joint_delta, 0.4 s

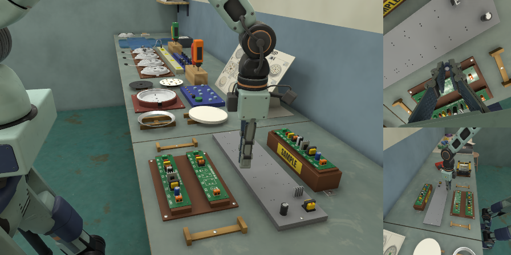R joints -4 44 -12 96 13 41 -2, 553 -39 90, 0 0 -100, -21 -98 0, 11. Torso joints 401. Base. Camera 305 -591 467, 18 88 -45, 98 -20 0

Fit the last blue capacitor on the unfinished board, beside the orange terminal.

R414483379583630482858496 T499 B500500500
